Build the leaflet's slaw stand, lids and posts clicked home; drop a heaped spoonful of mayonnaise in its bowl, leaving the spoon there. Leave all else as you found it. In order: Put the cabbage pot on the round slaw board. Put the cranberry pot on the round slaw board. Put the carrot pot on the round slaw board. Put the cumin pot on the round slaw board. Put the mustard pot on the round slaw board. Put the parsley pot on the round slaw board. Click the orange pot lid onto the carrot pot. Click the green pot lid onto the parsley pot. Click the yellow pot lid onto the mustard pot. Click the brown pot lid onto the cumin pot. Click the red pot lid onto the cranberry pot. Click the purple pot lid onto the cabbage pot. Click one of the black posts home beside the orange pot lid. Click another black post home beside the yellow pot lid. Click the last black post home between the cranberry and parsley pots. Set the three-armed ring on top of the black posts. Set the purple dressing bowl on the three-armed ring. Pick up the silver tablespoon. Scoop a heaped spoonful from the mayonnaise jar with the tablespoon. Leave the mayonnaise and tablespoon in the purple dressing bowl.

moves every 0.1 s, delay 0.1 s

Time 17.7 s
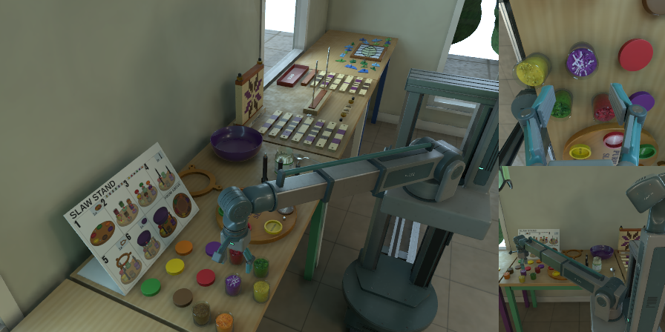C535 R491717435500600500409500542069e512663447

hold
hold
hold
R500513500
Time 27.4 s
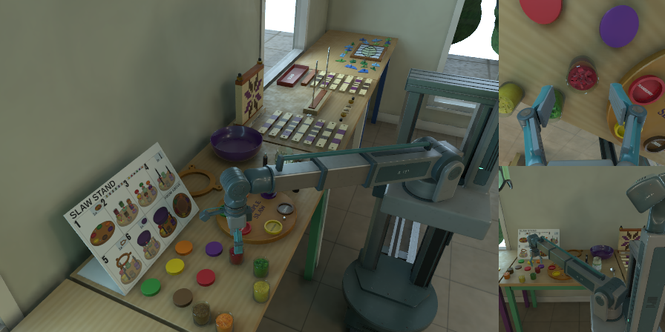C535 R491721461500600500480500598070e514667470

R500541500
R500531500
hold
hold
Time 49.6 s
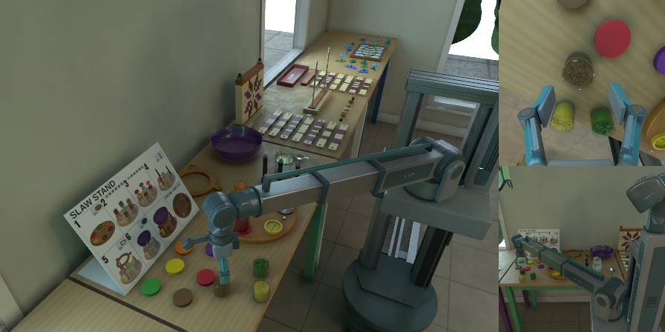C535 R482718432500600500480500598069e503664444

hold
hold
R500513500
R500526500
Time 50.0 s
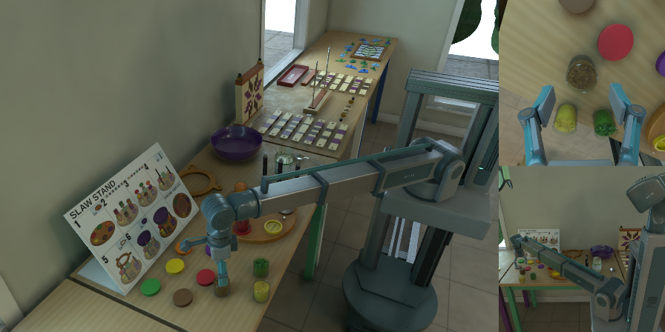C535 R481718431500600500480500598069e503664443

R500538500
R500541499
R500531500
hold
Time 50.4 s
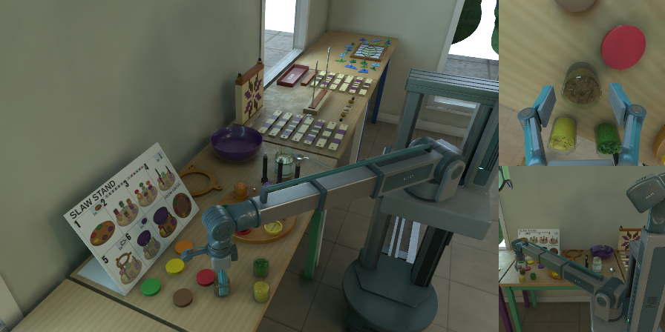C535 R481729431500600500480500598069e503673443

R500507500
R500502500
hold
hold
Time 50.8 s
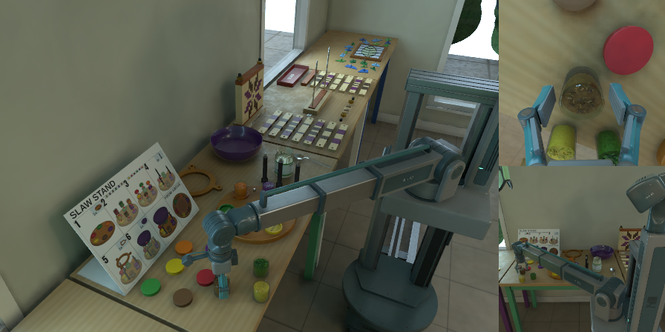C535 R481732431500600500480500598069e503677443

R500500500500500500477
hold
hold
hold
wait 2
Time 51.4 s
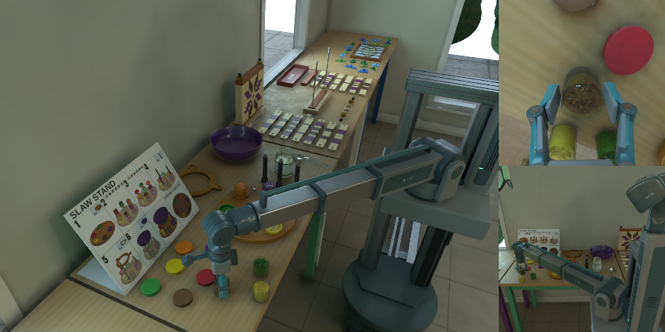C535 R481732431500600500480500598050e503677443

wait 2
R502490503
R505481507
R514474522
R524474538
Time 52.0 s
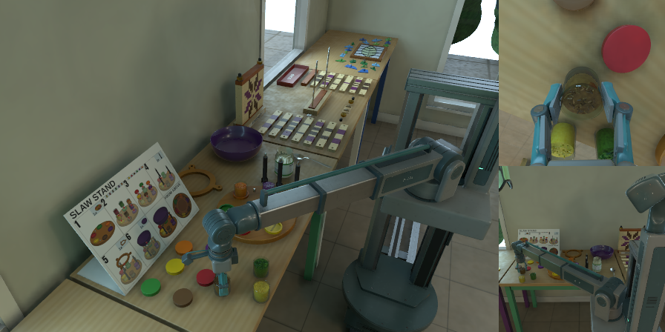C535 R482729432500600500480500598049e504673445

R532479552
R537484559
R539491562
R539494563
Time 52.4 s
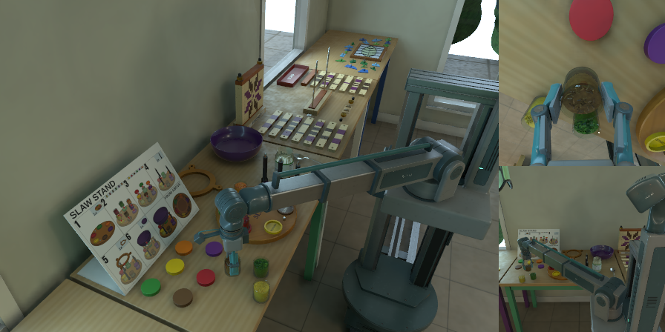C535 R491723448500600499480501598049e516668461

R539496563
R539496563
R539497563
R539497563
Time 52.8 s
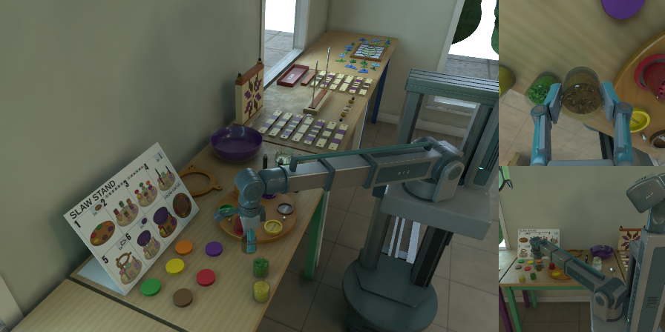C535 R504721468500600499480501598049e529667480

R539497563
R539497563
R540497562
R540497562
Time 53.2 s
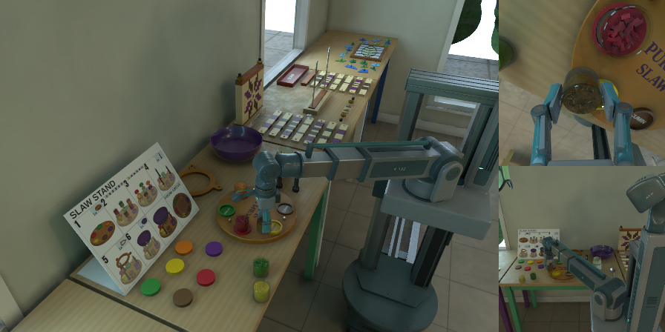C535 R515720486500600499480501598049e539667493

R539497562
R538498561
R533498553
R527498542
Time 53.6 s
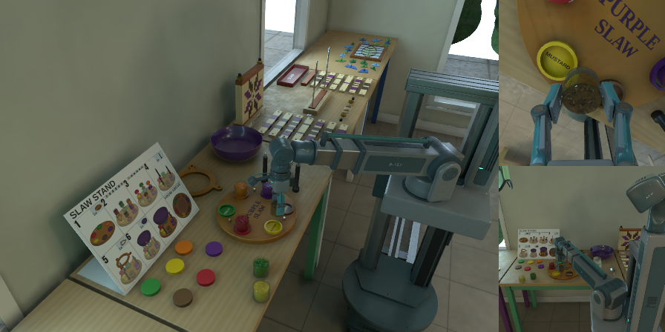C535 R529719509500600499480501598049e555667514

R517498527
hold
R503500505
hold
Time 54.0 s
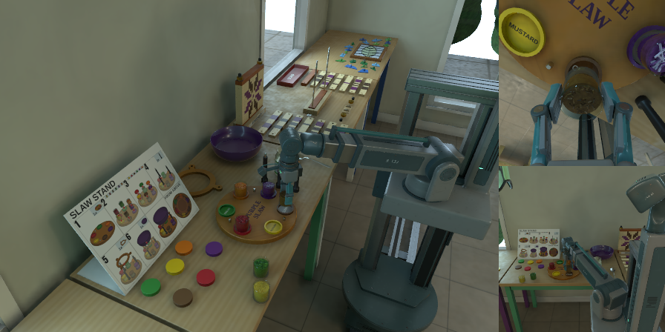C535 R534719517500600499480501598049e559667520

hold
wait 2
R500508500
R500516500
R500522500
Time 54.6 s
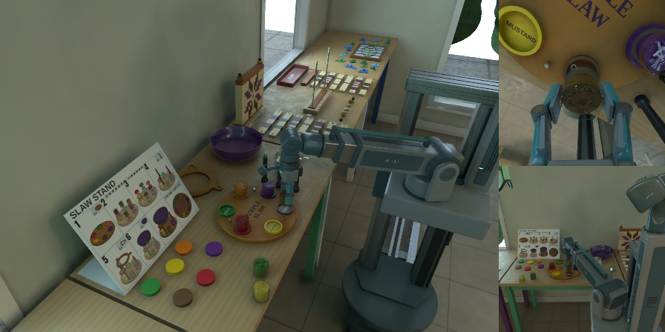C535 R534720517500600500480500598049e559667520

R500522500
R500516500
hold
hold
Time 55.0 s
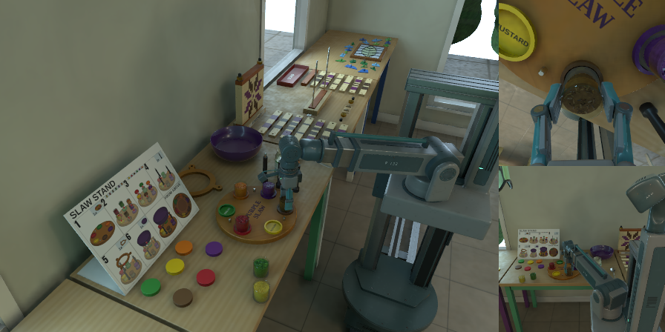C535 R534727517500600500480500598049e559673520

hold
R500501500500500500517
hold
hold
hold
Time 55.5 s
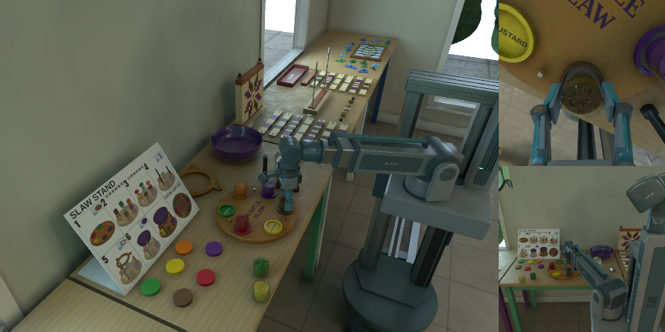C535 R534727517500600500480500598058e559673520

hold
hold
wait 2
R500489500
R500475498
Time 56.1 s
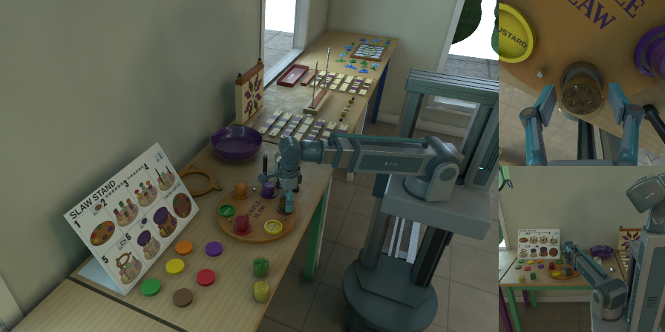C535 R534727517500600500480500598067e559673520

R498457493
R495445484
R491445468
R487453452
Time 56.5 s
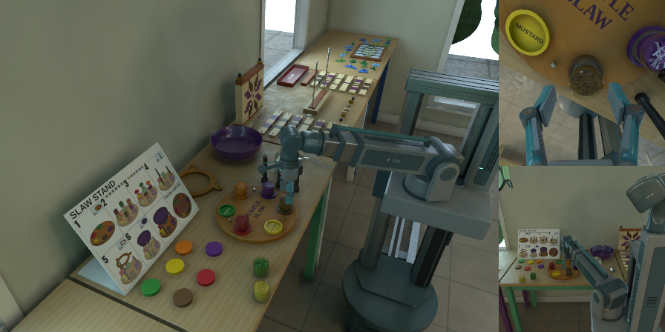C535 R533712513500600500481500598067e557661516

R484470439
R481486431
R480500427
R480508426
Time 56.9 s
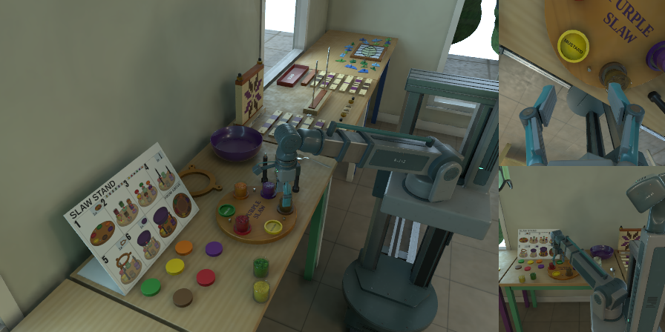C535 R528704496500600500481500598067e553654504

R480513426
R480515426500500500503
R480516427
R481516427
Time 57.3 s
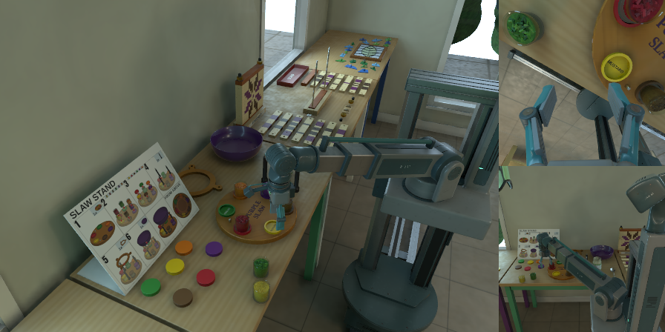C535 R521709469500600501481499598067e544657478

R481516427
R481516427
R480515426
R480515428
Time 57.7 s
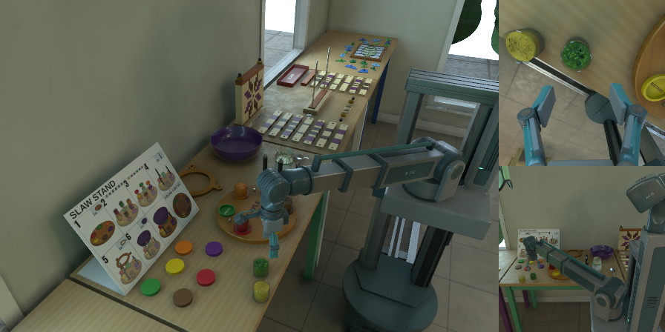C535 R516713449500600501481499598070e538660463

R483513437
R487511450
R492507469
R496503484
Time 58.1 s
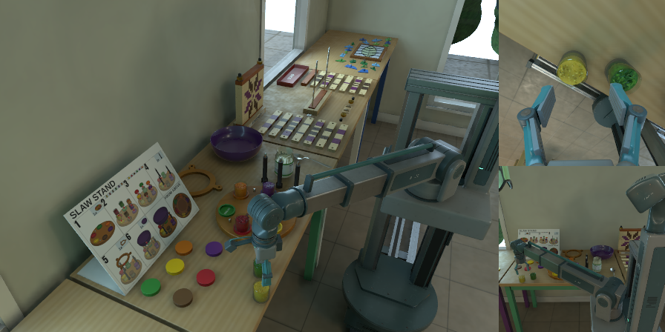C535 R510718429500600501481499598070e532664444

hold
hold
hold
R500513500
R500527500
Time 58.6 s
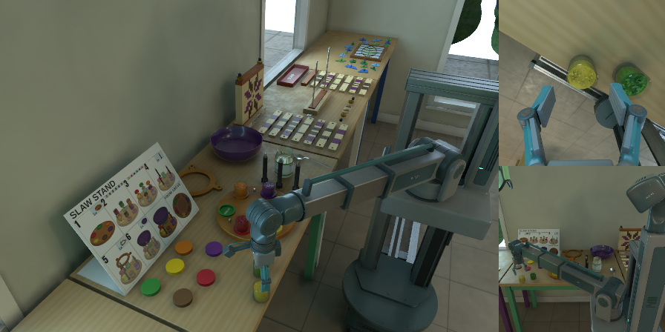C535 R510718427500600500481500598070e530665440

R500539500
R500542500
R500531500
hold
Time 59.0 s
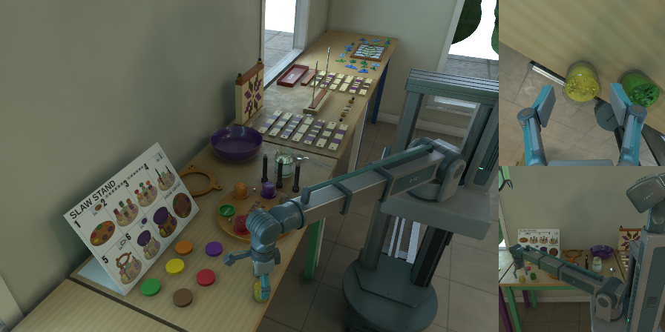C535 R510728427500600500481500598070e530673440

hold
hold
hold
hold
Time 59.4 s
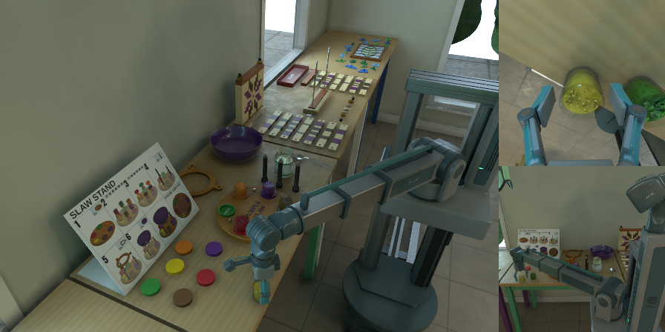C535 R510732427500600500481500598070e531677440

R500500500500500500476
hold
hold
hold
hold
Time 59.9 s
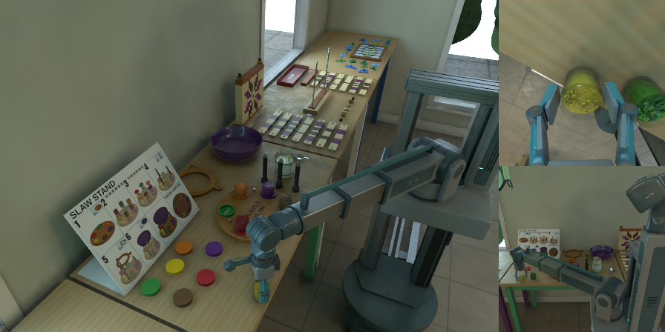C535 R510732427500600500481500598049e531677440

hold
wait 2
R500490501
R500478502
R502462510
